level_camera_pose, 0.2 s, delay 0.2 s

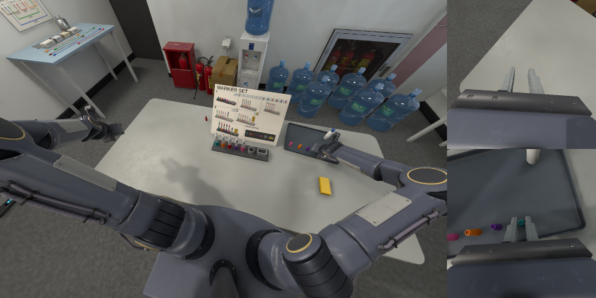R 553 735 477, 28 82 50, 87 0 -49, 14. L -510 554 466, -19 79 58, 95 0 32, 26. Base. Head 14 56. Camera 760, 0 83 56, 100 0 0
R638684369528582550587500451014 L372639367481579558595500532026 B500500500 E500500

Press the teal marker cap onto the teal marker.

R634669367527582551588500453000 E499500
